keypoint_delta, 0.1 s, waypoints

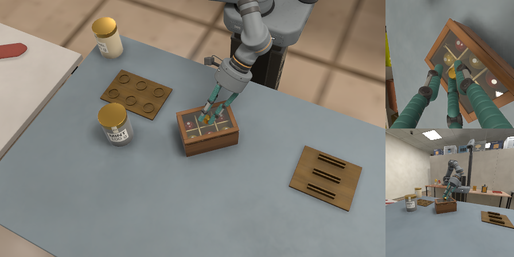R -7 1020 653, -50 79 -36, -19 31 93, 26. Base. Camera 1142, -4 86 51, 100 5 0

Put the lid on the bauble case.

R500506502498502506502497487 B500500500
